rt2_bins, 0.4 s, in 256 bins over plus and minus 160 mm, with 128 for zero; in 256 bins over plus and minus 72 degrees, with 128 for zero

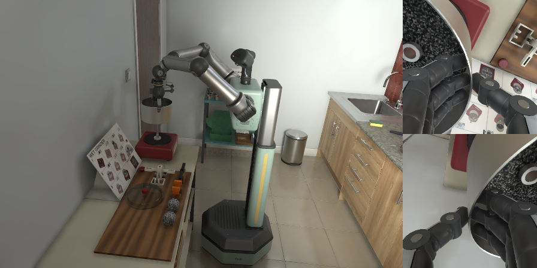R 634 -99 355, 27 9 -96, -28 96 1, 0, tips 0 -8 144, 23 8 147, 0 6 146, -23 9 147. L 581 89 356, 1 0 -100, -28 96 0, 0, tips 0 8 144, 23 -9 147, 0 -6 146, -23 -9 147. Base. Camera 288 1808 1016, 1 -90 -43, -100 -4 5

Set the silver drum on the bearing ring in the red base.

0 127 127 106 128 128 128 255 128 128 129 128 128 128 128 128 128 128 128 128 127 127 106 128 128 128 255 128 128 128 128 128 128 128 128 128 128 128 128 128 128 128
